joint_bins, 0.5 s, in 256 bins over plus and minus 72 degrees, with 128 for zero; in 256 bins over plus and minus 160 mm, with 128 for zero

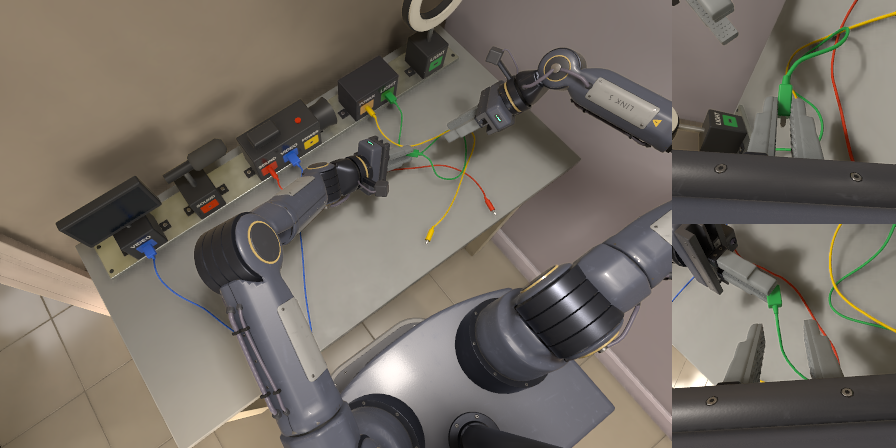R joints 90 59 85 100 142 -59 -32, 445 -345 160, 34 64 -69, 52 -74 -43, 33. L joints -16 76 14 77 70 37 -22, 480 -257 103, -6 -93 -36, -39 35 -85, 10. Torso joints 520. Base. Camera 155 119 954, 31 -17 -94, -57 -82 -4

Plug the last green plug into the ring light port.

121 132 120 130 122 138 132 77 126 132 127 117 120 137 126 1 128 128 128 128
